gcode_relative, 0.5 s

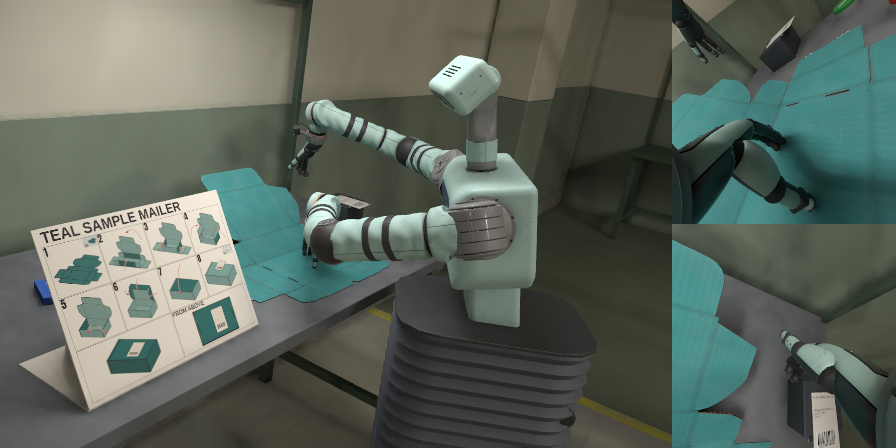R 490 -521 945, -17 35 -92, 40 -83 -39, 0, tips 54 80 67, 19 59 83, 4 60 88. L 423 -255 794, 0 -1 -100, -34 94 -2, 70, tips 12 2 104, 18 -80 105, 3 -81 105. Base. Camera 296 1341 1441, 4 -95 -32, -99 -9 14

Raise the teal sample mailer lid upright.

T1 G91 G1 X-11.9 Y3.6 Z-20.1 A2.7 B-12.4 C2.6 S0.4
T2 G91 G1 X4.6 Y36.2 Z45.6 A-0.3 B1.8 C6.5 S77.6
T2 M100 (thumb) -1.8 11.3 -0.5
T2 M100 (index) 0.0 -4.1 0.5
T2 M100 (middle) 0.4 -1.9 -1.3
